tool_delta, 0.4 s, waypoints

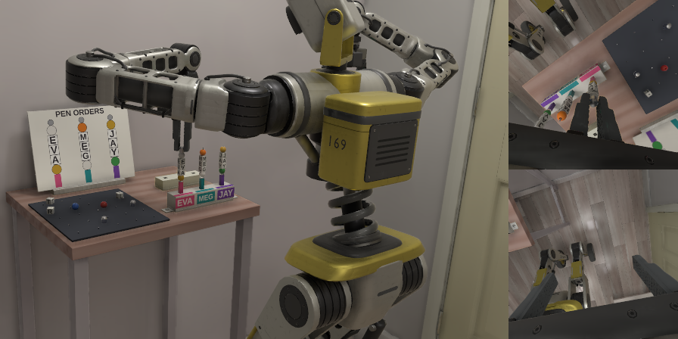R 246 230 1543, 0 100 0, 79 0 61, 110. L -153 347 1354, 0 100 0, -99 0 13, 12. Base. Camera 501, 2 28 96, 100 -6 0

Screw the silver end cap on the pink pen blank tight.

R500500500 L500500500500500491513 B500500500
